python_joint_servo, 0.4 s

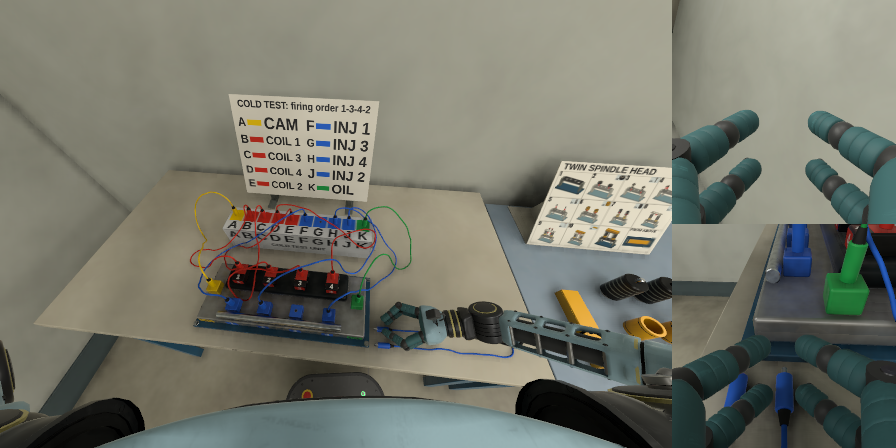R joints 8 73 -67 109 157 -36 -43, 266 -140 861, 8 93 -37, 100 -8 0, 14, tips 19 -16 130, 19 15 130, -19 15 130, -19 -15 130. L joints 20 55 20 115 2 -2 84, 498 409 1521, 65 -14 75, 61 -49 -62, 30, tips 19 23 131, 19 -24 131, -19 -24 131, -19 23 131. Torso joints 777. Base. Head -2 52. Camera 127 -3 1470, 61 -2 -79, -4 -100 0
right.servo_j([0.146, 1.276, -1.163, 1.899, 2.740, -0.633, -0.758])
right.gripper.move(0.014)
right.move_thumb(0.019, -0.016, 0.130)
right.move_index(0.019, 0.015, 0.130)
right.move_middle(-0.019, 0.015, 0.130)
right.move_ring(-0.019, -0.015, 0.130)
left.servo_j([0.348, 0.956, 0.352, 2.005, 0.036, -0.033, 1.473])
left.gripper.move(0.030)
left.move_thumb(0.019, 0.023, 0.131)
left.move_index(0.019, -0.024, 0.131)
left.move_middle(-0.019, -0.024, 0.131)
left.move_ring(-0.019, 0.023, 0.131)
torso.move(0.777)
base.move(0.000, 0.000, 0.000)
head.move(-0.036, 0.909)

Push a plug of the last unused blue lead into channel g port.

right.servo_j([0.071, 1.224, -1.089, 1.833, 2.698, -0.665, -0.756])
right.gripper.move(0.020)
right.move_thumb(0.019, -0.018, 0.131)
right.move_index(0.019, 0.018, 0.131)
right.move_middle(-0.019, 0.019, 0.131)
right.move_ring(-0.019, -0.018, 0.131)
left.servo_j([0.349, 0.955, 0.350, 2.005, 0.035, -0.034, 1.473])
left.gripper.move(0.031)
left.move_middle(-0.019, -0.023, 0.131)
base.move(0.000, 0.000, -0.001)
head.move(-0.034, 0.909)
